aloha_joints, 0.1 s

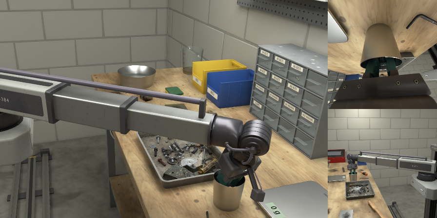R joints 39 194 194 17 -108 -136, 650 -417 75, -7 41 -91, -98 -17 0, 20. Torso joints 672. Base. Camera 233 -1078 621, 30 86 -41, 95 -32 2
[0.676, 0.194, 0.194, 0.294, -1.891, -2.373, 0.22, 0.672, 0.000, 0.000, 0.000]

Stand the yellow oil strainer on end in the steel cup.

[0.676, 0.194, 0.194, 0.294, -1.892, -2.373, 0.22, 0.690, 0.000, 0.000, 0.000]
